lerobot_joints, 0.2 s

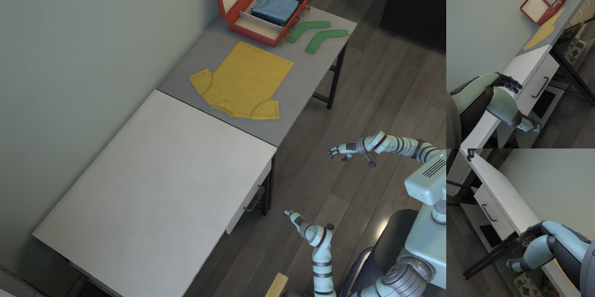R joints 32 40 -8 135 66 -102 57, 498 -184 234, 24 10 -97, 91 33 26, 36, tips 13 15 105, 17 63 105, 3 63 105. L joints 36 39 -15 128 57 -95 57, 528 163 220, 27 -9 -96, -91 32 -28, 71, tips 13 3 104, 18 -81 105, 4 -81 106. Torso joints 160. Base. Camera 308 843 1955, 32 -41 -86, -85 -53 -6
{"right_j1.pos": 32.2, "right_j2.pos": 40.4, "right_j3.pos": -8.3, "right_j4.pos": 134.5, "right_j5.pos": 65.7, "right_j6.pos": -101.8, "right_j7.pos": 57.1, "right_grip.pos": 44, "right_thumb_x.pos": 12.8, "right_thumb_y.pos": 15.0, "right_thumb_z.pos": 104.7, "right_index_x.pos": 17.4, "right_index_y.pos": 63.5, "right_index_z.pos": 105.2, "right_middle_x.pos": 3.3, "right_middle_y.pos": 63.4, "right_middle_z.pos": 105.1, "left_j1.pos": 36.1, "left_j2.pos": 39.2, "left_j3.pos": -15.3, "left_j4.pos": 128.4, "left_j5.pos": 57.2, "left_j6.pos": -95.4, "left_j7.pos": 56.9, "left_grip.pos": 88, "left_thumb_x.pos": 12.6, "left_thumb_y.pos": 2.5, "left_thumb_z.pos": 104.3, "left_index_x.pos": 17.9, "left_index_y.pos": -81.3, "left_index_z.pos": 105.3, "left_middle_x.pos": 3.7, "left_middle_y.pos": -81.0, "left_middle_z.pos": 105.6, "t1.pos": 160.1, "forward.pos": 0.0, "left.pos": 0.0, "turn_left.pos": 0.0}

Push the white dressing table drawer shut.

{"right_j1.pos": 32.2, "right_j2.pos": 40.4, "right_j3.pos": -8.3, "right_j4.pos": 134.5, "right_j5.pos": 65.8, "right_j6.pos": -101.8, "right_j7.pos": 57.1, "right_grip.pos": 44, "right_thumb_x.pos": 12.8, "right_thumb_y.pos": 14.8, "right_thumb_z.pos": 104.4, "right_index_x.pos": 17.5, "right_index_y.pos": 64.0, "right_index_z.pos": 105.2, "right_middle_x.pos": 3.5, "right_middle_y.pos": 63.2, "right_middle_z.pos": 105.1, "left_j1.pos": 37.0, "left_j2.pos": 41.1, "left_j3.pos": -14.2, "left_j4.pos": 129.7, "left_j5.pos": 62.6, "left_j6.pos": -99.3, "left_j7.pos": 59.2, "left_grip.pos": 88, "left_thumb_x.pos": 12.2, "left_thumb_y.pos": 2.4, "left_thumb_z.pos": 104.2, "left_index_x.pos": 17.9, "left_index_y.pos": -81.3, "left_index_z.pos": 105.3, "left_middle_x.pos": 3.8, "left_middle_y.pos": -81.2, "left_middle_z.pos": 105.6, "t1.pos": 160.1, "forward.pos": 0.2, "left.pos": -0.1, "turn_left.pos": 0.0}
